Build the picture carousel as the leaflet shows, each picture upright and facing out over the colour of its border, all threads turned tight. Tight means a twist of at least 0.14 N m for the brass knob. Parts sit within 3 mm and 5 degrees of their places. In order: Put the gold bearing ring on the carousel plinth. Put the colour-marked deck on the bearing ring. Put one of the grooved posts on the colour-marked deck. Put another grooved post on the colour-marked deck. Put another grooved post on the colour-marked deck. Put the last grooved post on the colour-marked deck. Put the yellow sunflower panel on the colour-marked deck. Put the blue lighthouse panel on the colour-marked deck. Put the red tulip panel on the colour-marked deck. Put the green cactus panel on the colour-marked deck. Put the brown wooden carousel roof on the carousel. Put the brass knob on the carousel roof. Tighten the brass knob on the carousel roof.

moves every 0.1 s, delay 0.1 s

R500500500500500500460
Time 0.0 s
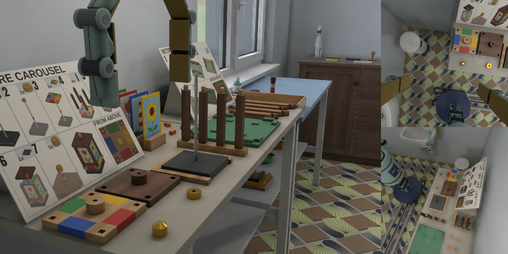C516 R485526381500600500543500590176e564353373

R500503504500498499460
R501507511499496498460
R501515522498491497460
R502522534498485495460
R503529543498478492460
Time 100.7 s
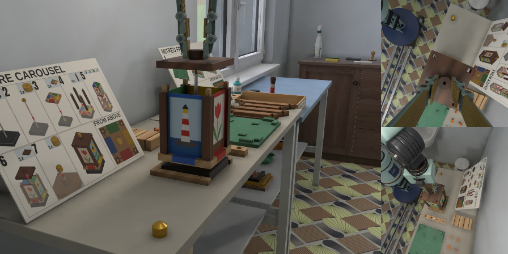C516 R503520489500600500402500519035e572362427

R500505500
R500505500
R500505500
R500505500
R500506500
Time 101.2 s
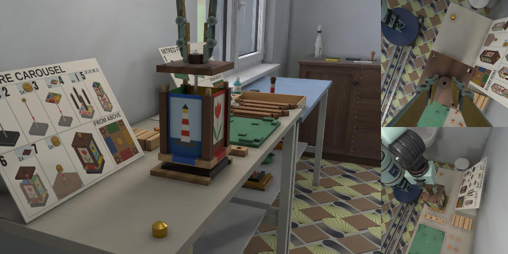C516 R503523489500600500402500519035e571363427

R500505500
R500505500
R500504500
R500505500
R500505500
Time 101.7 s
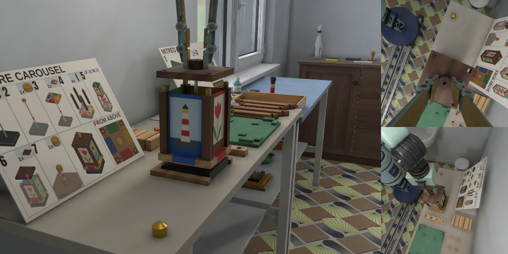C516 R503526489500600500402500519035e569364429

R500505500
R500505500
R500505500
R500505500
R500505500
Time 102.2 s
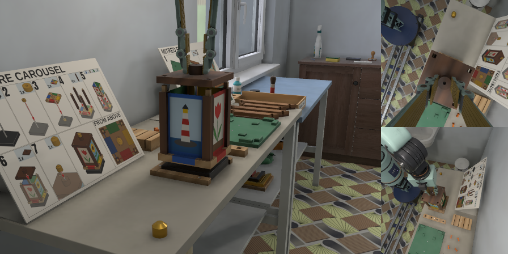C516 R503529489500600500402500519035e568365430

R500506500
R500506500
R501505500
R501504499
R500505499
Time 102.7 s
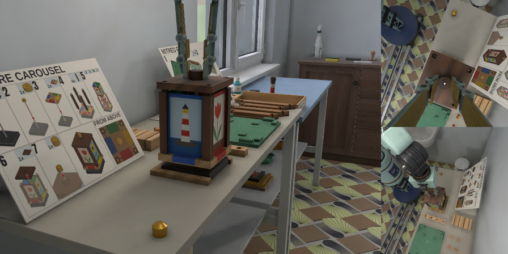C516 R503532489500600500402500519035e567367431

R500505500
R500504500
hold
R500500500
hold
hold
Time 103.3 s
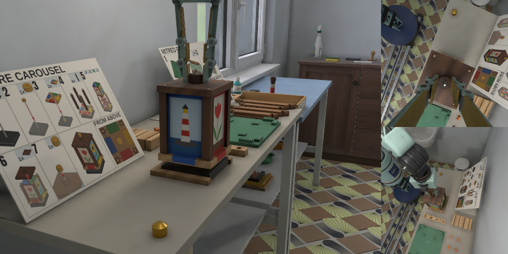C516 R503534489500600500402500519035e566367432

R500501500500500500515
hold
hold
hold
hold
hold
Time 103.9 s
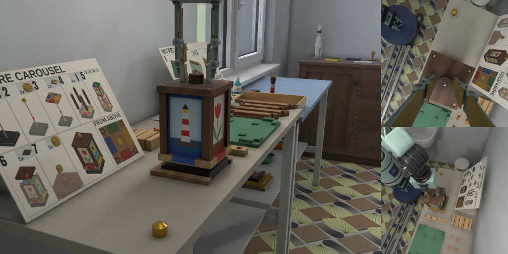C516 R503535489500600500402500519050e566368432

R500495500
R500487500
R500481497
R498480491
R495484478
R491491462
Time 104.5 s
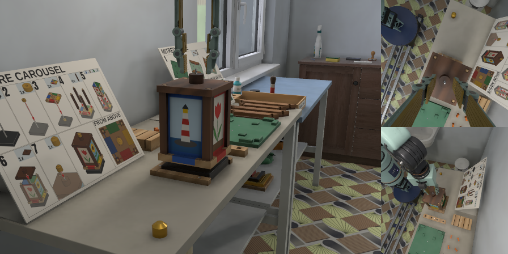C516 R503528488499600500402499519050e569364428

R488503449
R487516444
R487527446
R488534449
R488538451498499500500
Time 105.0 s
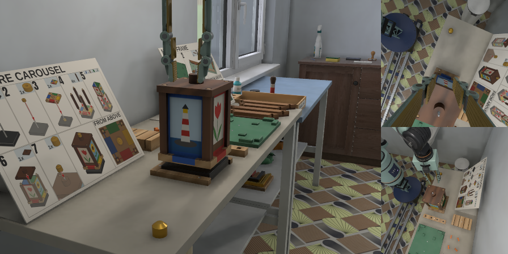C516 R497532462500600502402500519050e564361416

R489540452
R490541453
R490542452
R490541452
R490541452
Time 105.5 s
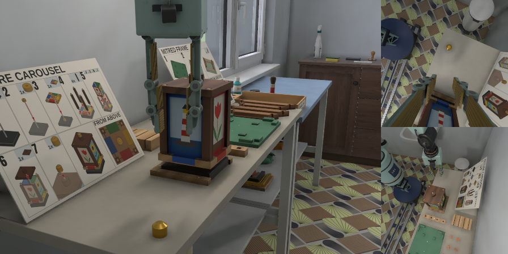C516 R491553437501600501402501518050e548369408

R490538455
R492534460
R493529468
R495525476
R497520485
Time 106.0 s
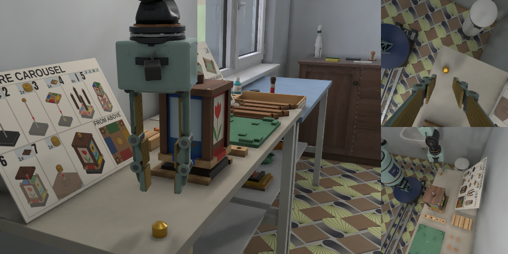C516 R487572414501600501402501518050e531379399

R499515494
R500509499
R500504501
hold
hold
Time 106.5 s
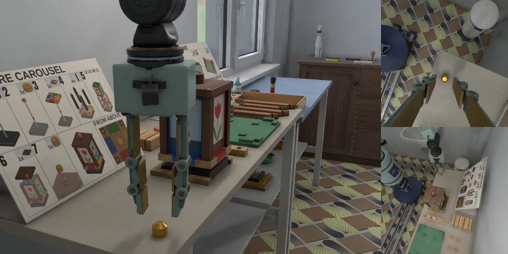C516 R486579410500600500402500518050e526384398

hold
R500507500
R499514500
R499521500
R500522500
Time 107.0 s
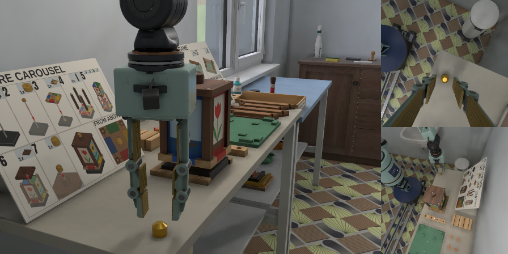C516 R486582410500600500402500518050e524386399

R500518500
R500512500
hold
hold
hold
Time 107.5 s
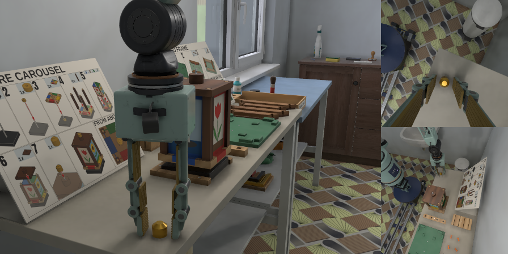C516 R486590410500600500402500518050e519392401

hold
R500501500500500500466
hold
hold
hold
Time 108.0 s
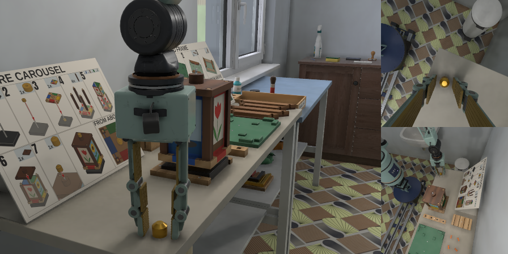C516 R486590410500600500402500518042e519392401

hold
hold
R500498500
R500492500
R501484503
R504473513
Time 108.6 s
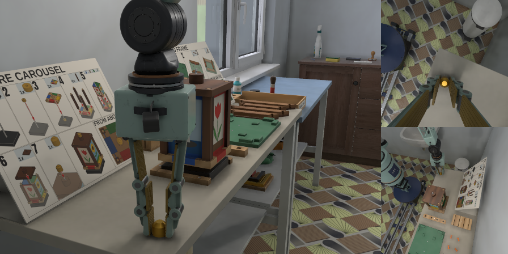C516 R486589410500600500402500518027e520391401

R507465525
R509458535
R510456542
R511455546
R512456547
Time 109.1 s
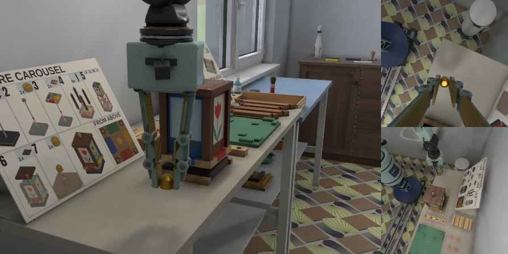C516 R489569424499600499402499518027e536378407

R512456547
R511455546
R510455546
R509454545
R508455546
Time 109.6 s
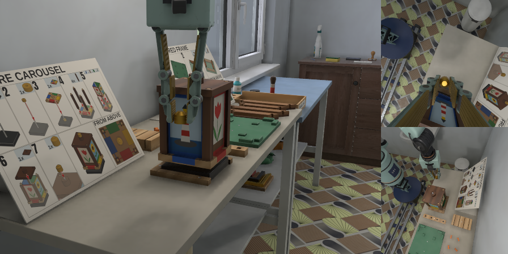C516 R495545449499600499402499518027e556365414

R507456548
R508463551
R509470552
R510480548
R510488541
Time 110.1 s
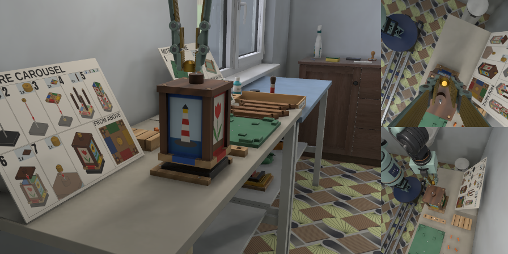C516 R500524475500600498402500518027e569361421

R507498530
R504504520
R501509510
R501511503
R500508500
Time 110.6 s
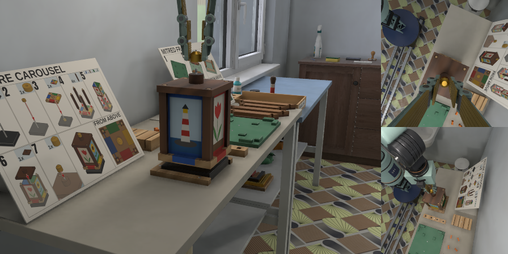C516 R503522489500600499402500518027e571363428

hold
R500500500
hold
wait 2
R500501500
R500503500
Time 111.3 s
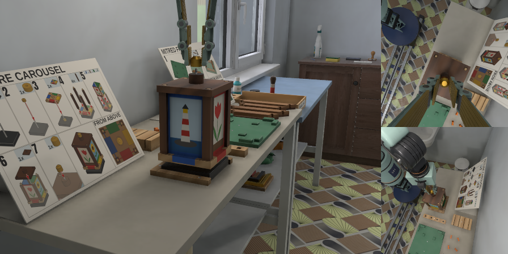C516 R503524489500600500402500518027e570364428

R500505500
R500505500
R500505500
R500505500
hold
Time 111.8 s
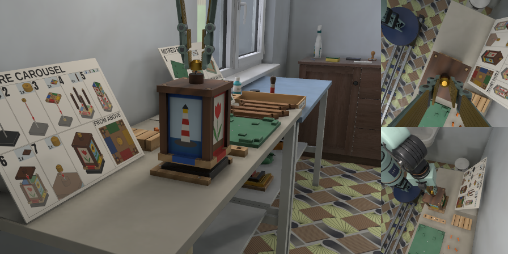C516 R503527489500600500402500518027e569365429

R500501500
hold
hold
R500500500500512500500
R500500500500524500500
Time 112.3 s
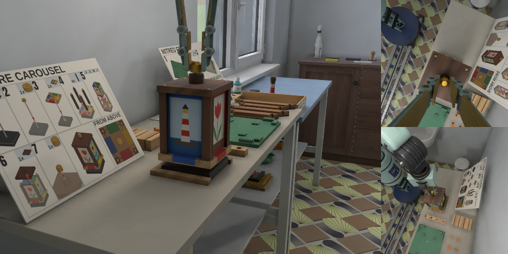C516 R503528489500600500402500518027e568365429

R500500500500533500500
R500500500500538500500
R500500500500539500500
R500500500500539500500
R500500500500539500500
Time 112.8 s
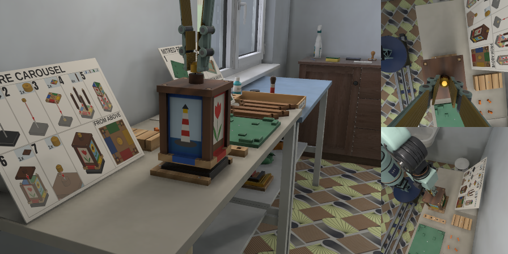C516 R503528489500600500430500571027e568365430

R500500500500539500500
R500500500500540500500
R500500500500540500500
R500500500500540500500
R500500500500540500500
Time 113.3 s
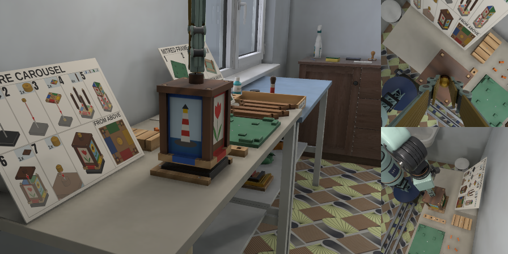C516 R503528489500600500497500600027e569365429

R500500500500539500500
R500500500500539500500
R500500500500540500500
R500500500500540500500
R500500500500540500500
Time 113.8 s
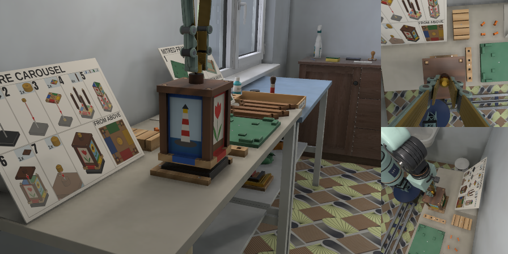C516 R503528489500600500566500575027e569365429

R500500500500540500500
R500500500500540500500
R500500500500540500500
R500500500500540500500
R500500500500540500500
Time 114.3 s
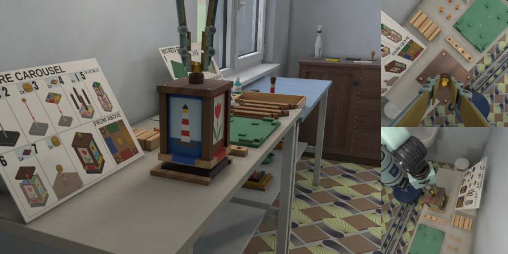C516 R503528489500600500599500516027e569365429

R500500500500540500500
R500501500500540500500
R500501500500539500500
R500501500500540500500
R500501500500540500500
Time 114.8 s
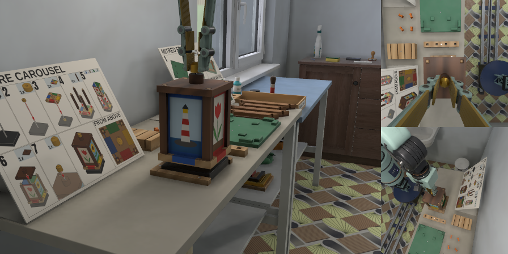C516 R503528489500600500579500438027e568365429

R500501500500540500500
R500501500500540500500
R500501500500540500500
R501501500500539500500
R501501500500539500500
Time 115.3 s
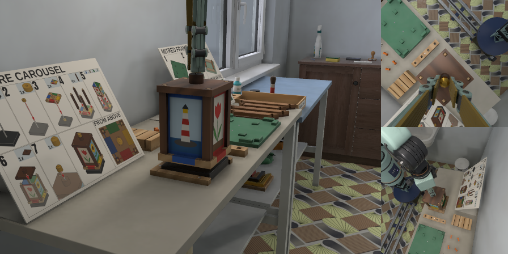C516 R503528489500600500514500401027e568365429

R500501500500537500500
R500501500500531500500
R500501500500521500500
R501501500500510500500
hold
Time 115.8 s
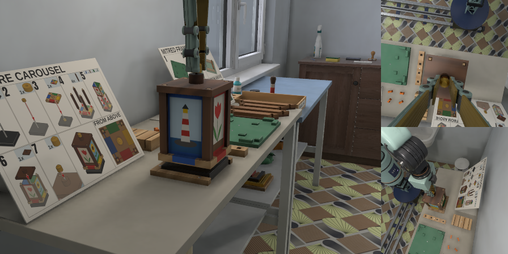C516 R503528489500600500456500410027e568365429

hold
R500500500
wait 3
R500500500500500500510
R500500500500500500509
hold
hold
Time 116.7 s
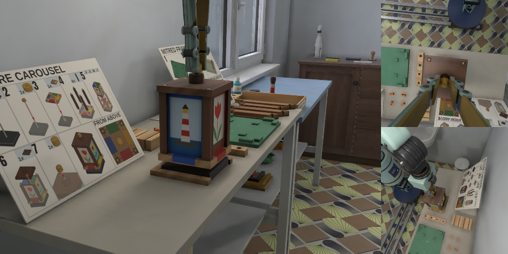C516 R503528489500600500454500411029e568365429

hold
R500500500500492500500
R500501500500481500500
R500501500500470500500
R500500500500463500500
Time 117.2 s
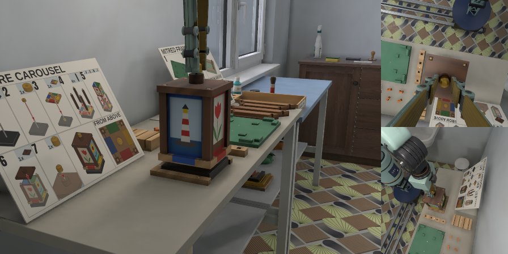C516 R503528489500600500466500406036e568365429

R501500500500461500500
R501500500500461500500
R500500500500460500500
R500500500500460500500
R500500500500460500500
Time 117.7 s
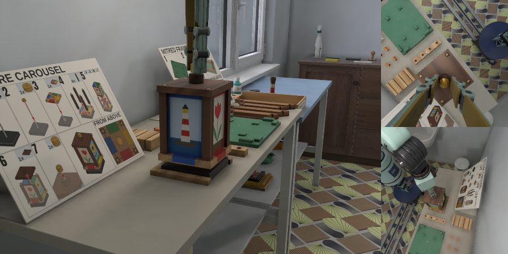C516 R503528489500600500537500407036e568365429

R500500500500460500500
R500500500500460500500
R500500500500460500500
R500500500500461500500
R500500500500461500500
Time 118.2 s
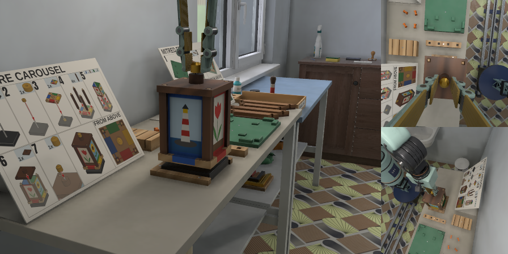C516 R503528489500600500587500451036e569365429

R500500500500460500500
R500500500500460499500
R500500500500461499500
R500500500500460500500
R500500500500460500500
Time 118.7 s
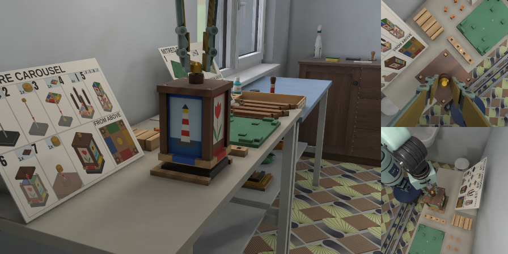C516 R503528489500600500595500531036e568365429

R500500500500461500500
R499500500500460500500
R500500500500460500500
R500500500500461500500
R500500500500460500500
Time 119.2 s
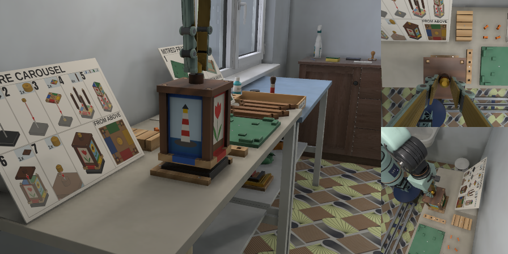C516 R503528489500600500548500588036e568365429

R500500500500460500500
R500500500500461500500
R500500500500461500500
R500500500500460500500
R500500500500460500500
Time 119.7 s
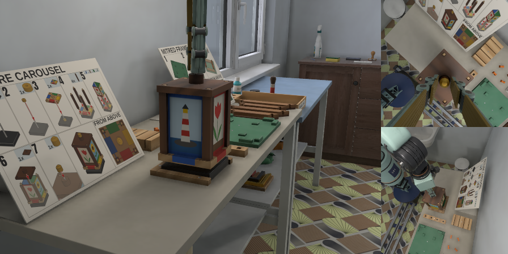C516 R503528489500600500475500597036e568365430

R500500500500461500500
R500500500500461500500
R500500500500460500500
R500500500500460500500
R500500500500460500500
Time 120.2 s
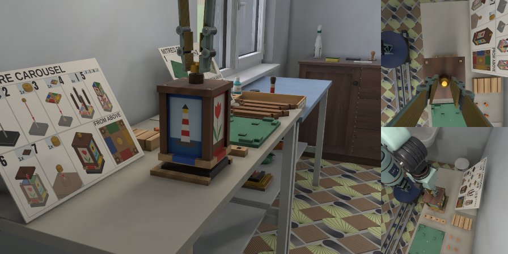C516 R503528489500600500420500559036e568365430

R500500500500460500500
R500500500500460500500
R500500500500461500500
R500500500500464500500
R500500500500470500500
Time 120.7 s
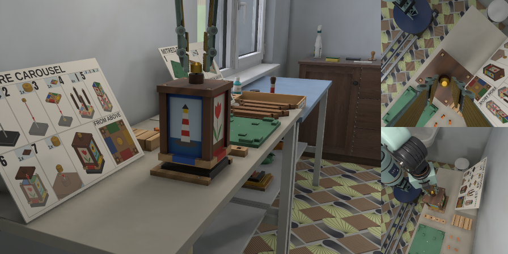C516 R503528489500600500401500488036e568365429

R500500500500481500500
R500500500500492500500
hold
hold
R500500500500500500481
hold
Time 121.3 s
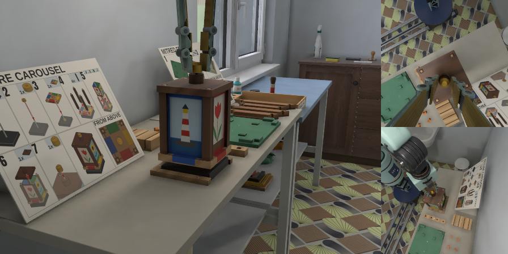C516 R503528489500600500413500451036e568365429

hold
hold
R500500500500502500500
R500500500500512500500
R500500500500524500500
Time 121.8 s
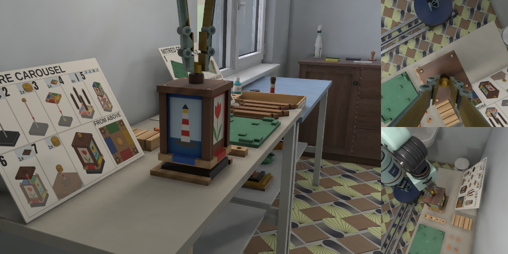C516 R503528489500600500412500452027e568365429

R500500500500533500500
R500500500500537500500
R500500500500539500500
R500500500500540500500
R500500500500540500500
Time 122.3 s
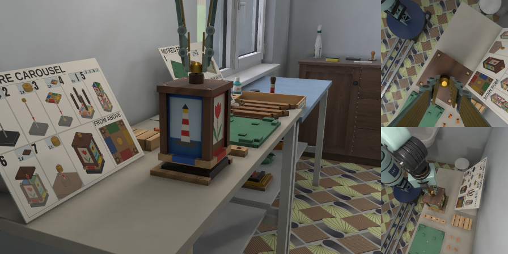C516 R503528489500600500401500510027e568365430

R500500500500540500500
R500500500500540500500
R500500500500540500500
R500500500500539500500
R500500500500539500500
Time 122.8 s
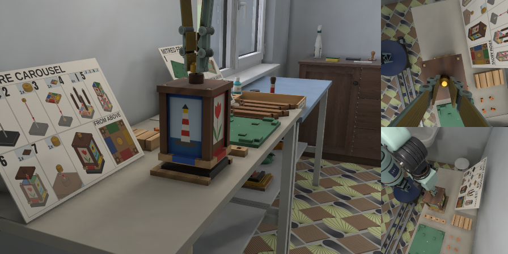C516 R503528489500600500435500576027e568365430

R500500500500540500500
R501500500500540500500
R501500500500540500500
R500500500500540500500
R500500500500540500500
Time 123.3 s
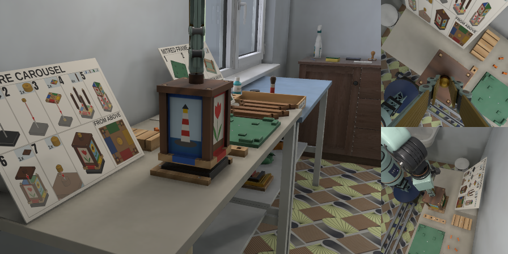C516 R503528489500600500504500600027e568365430

R500500500500540500500
R501500500500540500500
R500500500500540500500
R500500500500540500500
R500500500500540500500
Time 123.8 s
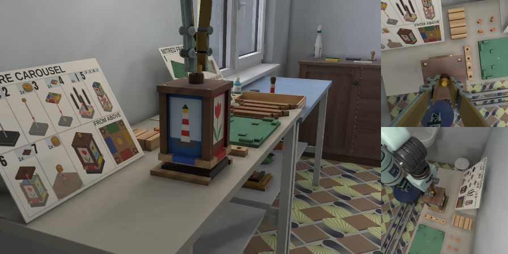C516 R503528489500600500572500570027e568365430

R500500500500539500500
R500500500500539500500
R500500500500540500500
R500500500500540500500
R500499500500539500500
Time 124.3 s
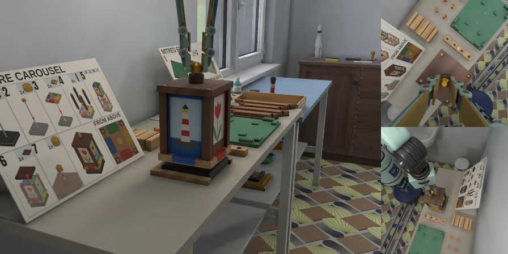C516 R503528489500600500600500501027e568365430

R500499500500539500500
R500499500500540500500
R500499500500540500500
R500499500500540500500
R500499500500540500500
